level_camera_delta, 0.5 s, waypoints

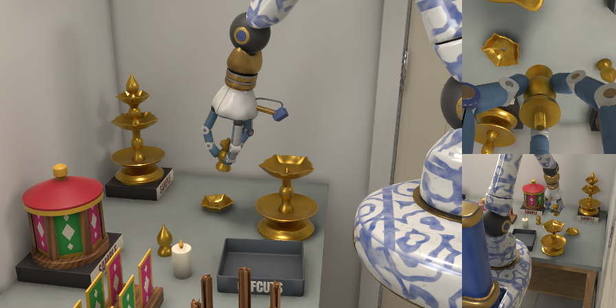R -16 386 1006, -19 97 12, -73 -6 -68, 23, tips 0 -19 146, 17 10 146, -17 10 146. Base. Camera 555, -1 36 93, 100 2 0

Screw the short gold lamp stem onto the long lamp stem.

R568460493522416492485t500523486i471483479m527482480 B500500500
